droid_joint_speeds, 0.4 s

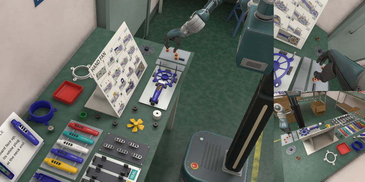R joints 72 63 -102 132 26 -77 97, 438 -183 864, 0 0 -100, 97 -24 0, 28, tips 15 25 124, 24 69 125, 6 68 125, -10 40 66, -21 39 60. Torso joints 706. Base. Camera 194 1232 1963, 20 -67 -72, -94 -34 5

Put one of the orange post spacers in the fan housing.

[-0.18, 0.47, 0.01, -0.21, -0.10, 0.47, -0.09, 0.78, 0.000, 0.006, -0.003, 0.000, -0.004, -0.003, 0.000, -0.003, -0.003, 0.000, 0.000, -0.003, -0.001, 0.000, -0.003, 0.000, 0.000, 0.000, 0.000]
